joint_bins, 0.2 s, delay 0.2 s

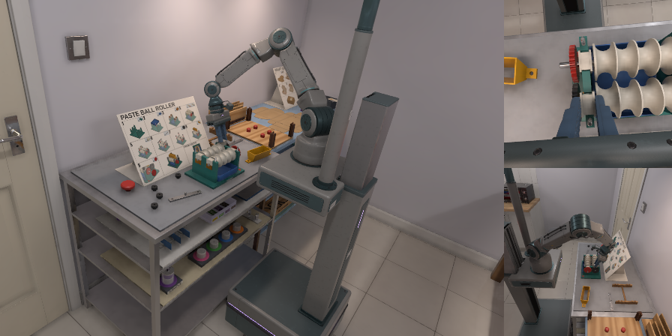R joints 27 49 49 109 -33 62 -141, 460 79 150, -35 0 -94, 0 100 0, 18. Torso joints 595. Base. Camera -427 1211 804, 47 -74 -48, -80 -58 12

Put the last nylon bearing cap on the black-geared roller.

128 128 128 128 128 128 128 0 128 128 128 128
